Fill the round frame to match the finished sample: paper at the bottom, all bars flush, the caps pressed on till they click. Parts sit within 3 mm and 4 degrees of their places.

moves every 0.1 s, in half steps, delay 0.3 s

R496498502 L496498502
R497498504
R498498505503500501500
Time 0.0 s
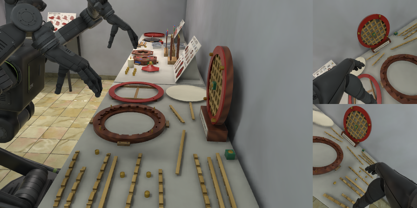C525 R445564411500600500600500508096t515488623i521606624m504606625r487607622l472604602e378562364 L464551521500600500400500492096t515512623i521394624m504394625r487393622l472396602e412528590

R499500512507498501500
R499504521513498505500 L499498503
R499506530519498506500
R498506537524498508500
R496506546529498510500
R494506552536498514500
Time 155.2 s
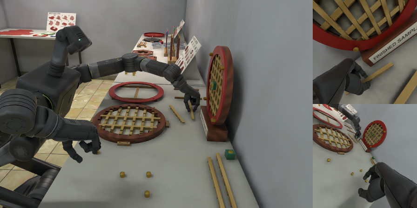C525 R458596378514598511577483561016t515525624i515569625m507543574r490541566l479539560e373599360 L551630522505600500400505504001t515466624i516443625m506456573r490460564l479461558e467586579

Lm500500497l501500498
Lm500500497r500500497l500500498
hold
Li501510497m500500497r500499497l500500498
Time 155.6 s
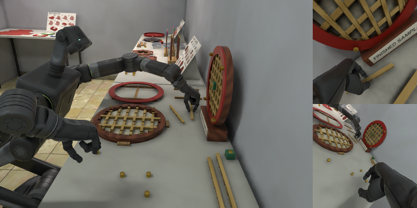C525 R458596378514598511577483561016t515525624i515569625m507543574r490541566l479539560e374599360 L551630522505600500400505504001t515465624i516443625m506456568r490460561l479461555e467586579

L499494503
L499472503m500500497r500499498l500499498
L496446502500502500500
L479414499500510500500
L459404498500522500500t502490497m500499498r500499499l500499499e483458520
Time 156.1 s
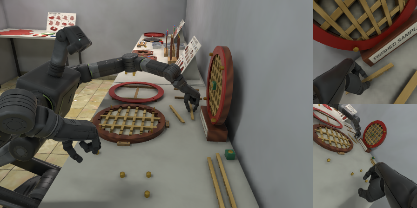C525 R458596378514598511577483561016t515525624i515569625m507543574r490541566l479539560e374599360 L552628523505600500400505504001t515465624i516443626m507456565r490459558l479460552e467585579

L426426494500542500500e472470552
L399460494500560500500e466492575
L380490492500570500500r499499499l500499499e465514582
L378494491498572501500
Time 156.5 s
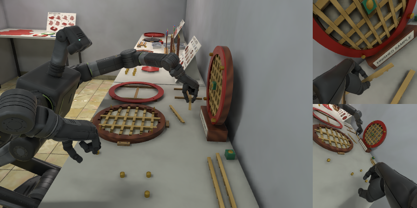C525 R458596378514598511577483561016t515525624i515569625m507543574r490541566l479539560e373599360 L542613521505600499403505523001t515465624i516443626m507455563r490458557l478459551e464578584

L373498491498574501500
L375500490499574503500
L375500490501574502500e473522545
L377498489501572502500
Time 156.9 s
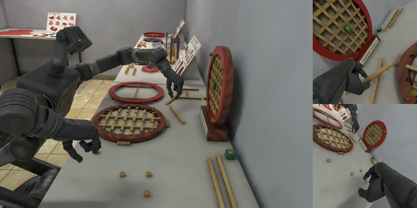C525 R458596378514598511577483561016t515525624i515569625m507543574r490541566l479539560e374599360 L519612519505600497424506565001t515465624i516443626m507455563r490458556l478458551e456582599

L375498490499574503500
L378502491499572503500
L379514490499572503500e492526515
L388526490499566503500e495524512
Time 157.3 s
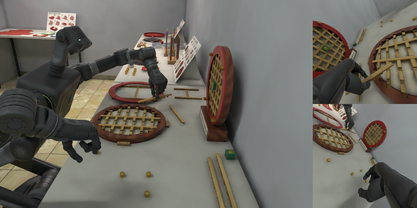C525 R458596378514598511577483561016t515525624i515569625m507543574r490541566l479539560e374599360 L495612516503600496463505593001t515465624i516443626m507455563r490458556l478458551e451586606

L419544493499548503500
L454554498499528503500
L482546500
L492528502
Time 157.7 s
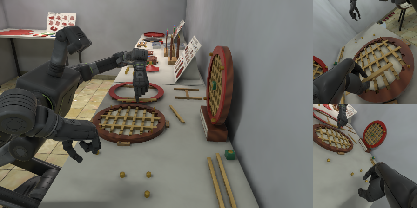C525 R458596378514598511577483561016t515525624i515569625m507543574r490541566l479539560e374599360 L478617514501600495498505600001t515465624i516443626m507455563r490458556l478458551e450591609

hold
hold
hold
hold
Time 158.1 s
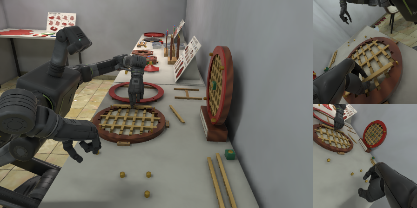C525 R458596378514598511577483561016t515525624i515569625m507543574r490541566l479539560e374599360 L476623514500600495502505600001t515465624i516443626m507455563r490458556l478458551e449594610

Lt501490497r500499500l501501501
hold
hold
Ll501501501
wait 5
L500500500
L500504500
L500506500
L501508502499500498500
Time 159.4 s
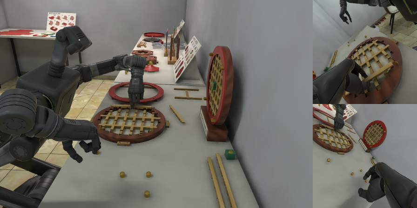C525 R458596378514598511577483561016t515525624i515569625m507543574r490541566l479539560e374599360 L476623514500600495502505600001t515465624i516443626m507455563r490457556l479460552e449595610

L499508503
L499510503
L499508503
L499504503
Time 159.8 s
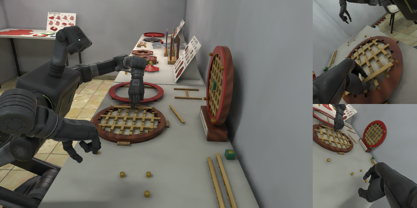C525 R458596378514598511577483561016t515525624i515569625m507543574r490541566l479539560e374599360 L476625514500600495502505600001t515465624i516443626m507455563r490457556l479460552e449595610

L499502503
hold
L500502500
L497502499
hold
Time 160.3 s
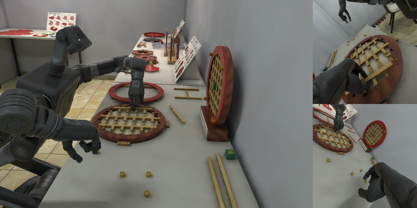C525 R458596378514598511577483561016t515525624i515569625m507543574r490541566l479539560e374599360 L476626514500600494502506600001t515465624i516443626m507455563r490457556l479460552e449596610

L498498501
L498496501
hold
hold
hold
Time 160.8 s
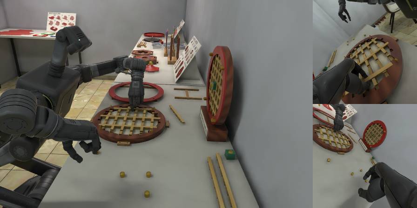C525 R458596378514598511577483561016t515525624i515569625m507543574r490541566l479539560e374599360 L476627514500600495502505600001t516466624i516443626m507455562r490457556l479460552e449596610

hold
L498494501
L498490501
L498486501
L498484501
hold
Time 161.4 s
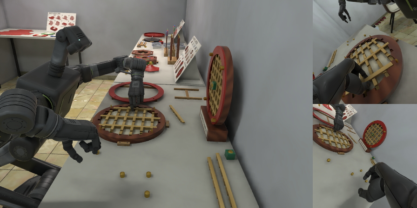C525 R458596378514598511577483561016t515525624i515569625m507543574r490541566l479539560e374599360 L476626514500600495502505600001t515466624i516443626m507455562r490457556l479460552e450596610

hold
hold
hold
hold
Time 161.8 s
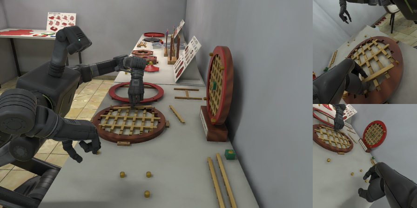C525 R458596378514598511577483561016t515525624i515569625m507543574r490541566l479539560e374599360 L476624514500600495502505600001t516466624i516443626m507455562r490457556l479460552e450595610

L499496503501500502500
L502496504502498513500
L504496503502498521500
L504502503501498520500
L501506502
L499508503
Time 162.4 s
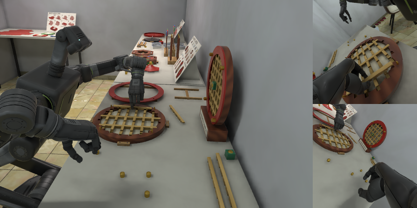C525 R458596378514598511577483561016t515525624i515569625m507543574r490541566l479539560e374599360 L476624514494600495501505600001t515466624i516443626m507455562r490457556l479460552e451596609

L497508504
L497506504
L498504505
L499500503
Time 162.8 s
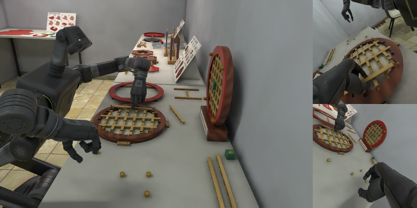C525 R458596378514598511577483561016t515525624i515569625m507543574r490541566l479539560e374599360 L476625514489599495501505600001t515465624i516443626m507455562r490457556l479460552e451597608

L500500500
L499500498
hold
hold
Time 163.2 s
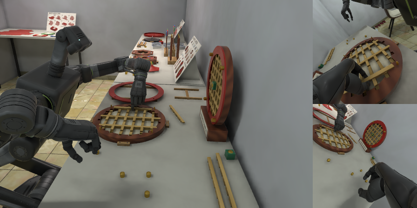C525 R458596378514598511577483561016t515525624i515569625m507543574r490541566l479539560e374599360 L476626514489599495501505600001t515465624i516443626m507455562r490457556l479460552e451597608

L496498502
L498498505
L499500507
L500500504
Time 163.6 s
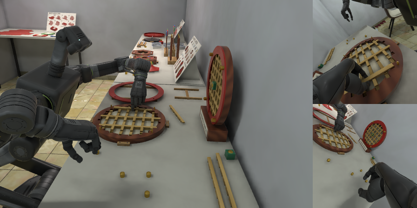C525 R458596378514598511577483561016t515525624i515569625m507543574r490541566l479539560e374599360 L476626514489599495501505600001t515465624i516443626m507455562r490457556l479460552e451597608

L500500500
L499500498
L498498496
L496498500
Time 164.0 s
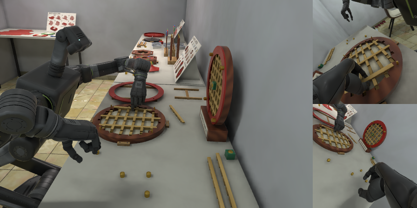C525 R458596378514598511577483561016t515525624i515569625m507543574r490541566l479539560e374599360 L476627514489599495501505600001t515465624i516443626m507455562r490457556l479460552e451597608

L495498503
L496500506
L500500504
L499502503
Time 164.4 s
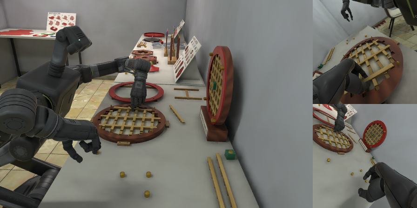C525 R458596378514598511577483561016t515525624i515569625m507543574r490541566l479539560e374599360 L476627514489599495501505600001t515465624i516443626m507455562r490457556l479460552e451597608

L500504500
L498504501
L498502501
hold
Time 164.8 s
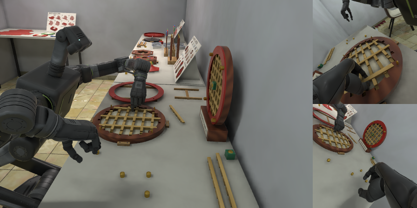C525 R458596378514598511577483561016t515525624i515569625m507543574r490541566l479539560e374599360 L476627514489599495501505600001t515465624i516443626m507455562r490457556l479460552e451598608

hold
R511500523500502500500t500499500 Lt501495499i501505499l500500501
R527504549498504501500 Lt501500500i500500501l500500501
R542508582499506503500 Lt500501500i500499500l501500500
R554508601499508503500 Lt500502500i500498500l500500499
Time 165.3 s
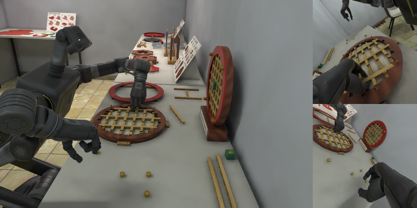C525 R458596378514598511577483561016t515525624i515569625m507543574r490541566l479539560e374599360 L476628514489599495501505600001t515465624i516443626m507455562r490457556l479460552e451598608

R560508613498510501500 L499496503t500502500i500498499
R560510613498510501500 L499490503t500503500i500497499
R560512613498510501500 L499468503t500510500i499491499m500501504r500502503l500500503
R562510612501508502500 L498442505t500507500r500503504l501501503e499470498
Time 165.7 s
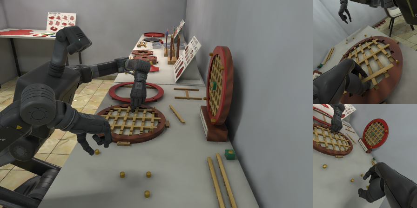C525 R466598394512599509580485558017t515524624i515569625m507543574r490541566l479539560e383598359 L476628514489599495501505600004t515467624i516441626m507455562r490457556l478460552e451598608

R562510612501508502500 L495418527499494498500t500504500m500501508r500502507
R559510611498510501500 L492412555498486496500m500500505l501501505
R558512614498510501500e615484530 L487430591498478496500r500500504
R558510614498510501500 L485454614497472495500m500500502
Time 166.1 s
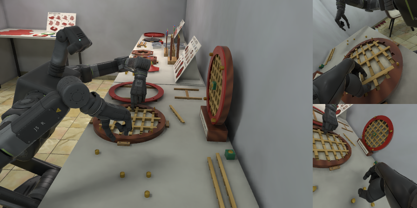C525 R478601415511599508584486553017t515524624i515569625m507543574r490541566l479539560e401596361 L476621515489599495501505600015t515475624i515433625m507456566r490459559l478460554e451593608

R562510612498510501500 L482472627497470495500m500500502r500500502l500500502
R561510610498510501500 L483478629497468495500r500500502
R561510610499508503500 L484478626498470496500m499500502
R561510610499508503500e605480578 L484478626498470496500m499500502
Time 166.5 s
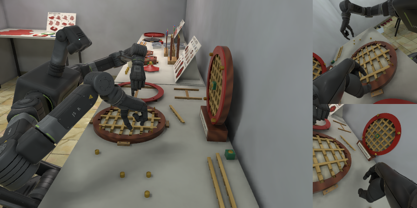C525 R491604439510599506588489547017t515524624i515569625m507543574r490541566l479539560e424593368 L474609535494600492483507598015t515474624i515431625m507456571r490460564l479461559e435592622

R561512610498510501500e597478584 L482476627497470495500
R561512610500510500500e590482592 L482478627497468495500m500500502
R561510610500510500500e581484596 L484476626499468494500
R560512609500510500500 L483476624500468496500m500500501
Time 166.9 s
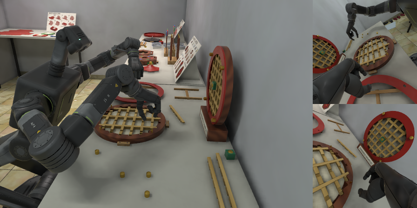C525 R501606458508600504590491542017t515524624i515569625m507543574r490541566l479539560e444590383 L471605556499599490466509594015t515474624i515431625m506457573r490460566l478461559e413596632

R560512609498510501500 L483476624499468494500
R562514608499508503500 L482478622497470495500
R562512608499508503500 L483476624497470495500e444516503
R561514606500510500500 L485478619498470496500e460516500
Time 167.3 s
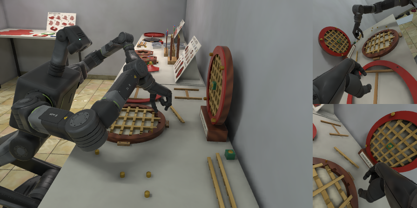C525 R513608480508600503593492536017t515524624i515569625m507543574r490541566l479539560e458587403 L468601580505599488447512584015t515474624i515431625m506457574r490460566l478461559e394598635

R559524602500510500500 L486480603500472496500
R555536593500508500500 L488484580501480497500
R538552564500506500500e514516578 L491488549501488497500
R521558534 L495492527500492500500
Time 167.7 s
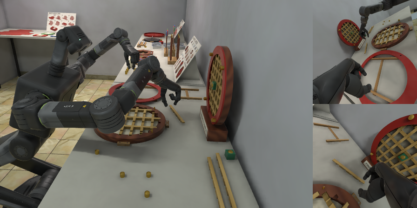C525 R525611501505600502595494531017t515524624i515569625m507543574r490541566l479539560e467586426 L465597604511599488432516571015t515474624i515431625m506457574r490460566l478461559e384601635

R508544507 L497494508
R502526499
hold
R497502499
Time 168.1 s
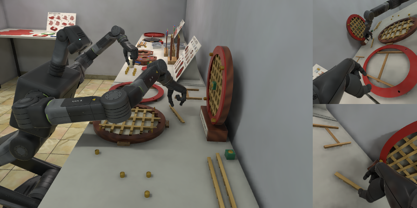C525 R531622513505600501596495528017t515524624i515569625m507543574r490541566l479539560e468589436 L464596614513598488426517565015t515474624i515431625m506457574r490460566l478461559e382601634

hold
R498500496
hold
hold
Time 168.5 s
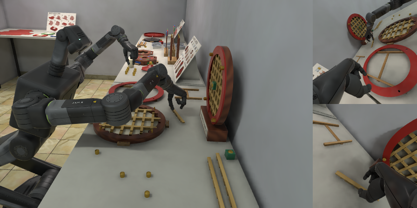C525 R531623513505600501596495527017t515524624i515569625m507543574r490541566l479539560e469590436 L464596614513599489426517565015t515474624i515431625m506457574r490460566l478461559e382601634

hold
R497496499
hold
R496496497 L497496495
R497496495
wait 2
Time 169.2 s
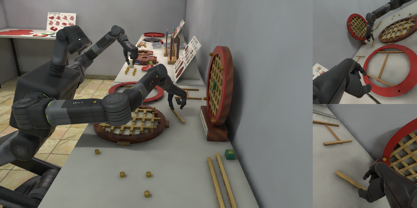C525 R531624513505600501596495528017t515524624i515569625m507543574r490541566l479539560e469590436 L464596614513599489426517565015t515474624i515431625m506457574r490460566l478461559e382601634

hold
R496512497t500503500i500498500
R496528495t500505500i500496500
R496534495i500495500
R498528496t500504500i500495500
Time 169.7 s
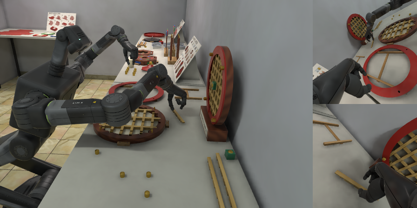C525 R531623513505600501596495528017t515524624i515569625m507543574r490541566l479539560e469591435 L464596613513599489426517565015t515474624i515431625m506457574r490460566l478461559e382601634

R499516498t499504500i500495500
R498508496i500495500
Rt500504500i501495500
R497498499t500504500i500495500
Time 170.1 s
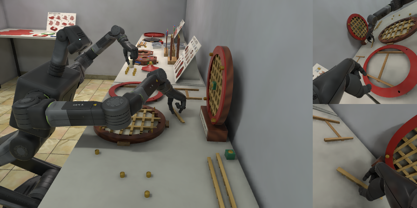C525 R531630512505600501596495528009t515530624i515563625m507543574r490541566l479539560e469594434 L464596613513599489426517565015t515474624i515431625m506457574r490460566l478461559e382601634

Rt500504500i500495500
Rt500501500i500499500 L499498498
Rt501504498i501495498r500500499l500500499
Rt501509497i501491496m500500497r500500497l500500497
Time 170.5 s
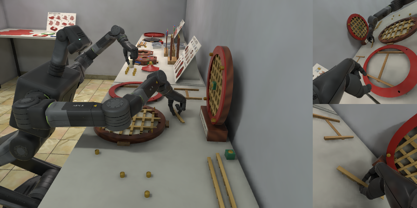C525 R531630512505600501596495528003t515533624i516558626m507543574r490541566l479539560e469594434 L464596613513599489426517565015t515474624i515431625m506457574r490460566l478461559e382601634

Rt501510497i502490496l501500497
Rm500500497r500500497
R496492497t501510497m500500497r500500497l501501497
R498472496m500500497
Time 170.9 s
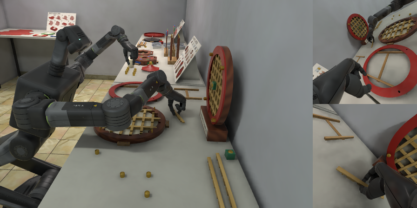C525 R531630512505600501596495528001t515534624i516556625m507543572r490540564l479539557e469594434 L464596613513599489426517565015t515474624i515431625m506457574r490460566l478461559e382601634

R496446495500498500500m500500497r500500497
R486416489500492500500m500500497r500500497l500500498e495458494
R470406475500482500500e490452471
R445426451500466500500m500500497r500501497l500500498
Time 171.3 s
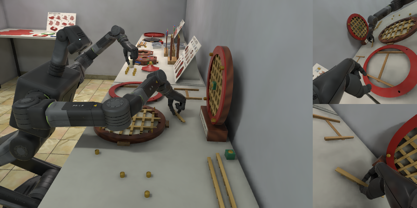C525 R531626512505600501596495528001t515534624i516557625m507544568r490540561l479540555e469592434 L464596613513599489426517565015t515474624i515431625m506457574r490460566l478461559e382601634

R422458432501452502500
R408486418501444502500
R405496415501440502500m500501498r499501499l500501499
R403500416500440500500
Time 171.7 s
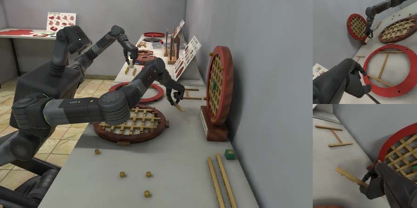C525 R524613506505600502591494542001t515534624i517557625m507544565r491541558l479540553e466587422 L464596613513598488426517565015t515474624i515431625m506457574r490460566l478461559e382600634

R402498419501440502500
R402498419501440502500r500501499l500501499e447530410
R401500417501440502500e443528416
R404500418501440502500
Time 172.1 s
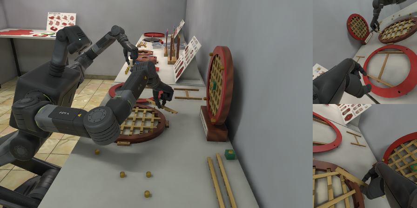C525 R504612489505600504565494576001t515534624i517557625m507545563r490542557l478541551e458594401 L464596613513599488426517565015t515474624i515431625m506457574r490460566l478461559e382601634

R406502417499440503500
R410512422499442503500
R415528426499446503500
R439548448501462502500
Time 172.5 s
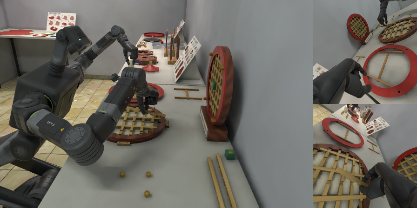C525 R489612475503600505535494593001t515534624i517557625m507545563r490543556l478542551e447599385 L464596613513599488426517565015t515474624i515431625m506457574r490460566l478461559e383601634

R465556470501478502500
R486546489
R496528495
R497510499498500501500
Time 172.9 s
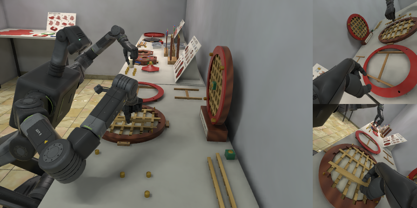C525 R475618463501600506506494600001t515534624i517557625m507545563r490543556l478542551e438606377 L464596613513599488426517565015t515474624i515431625m506457574r490460566l478461559e383601634

hold
hold
Rt503510497
hold
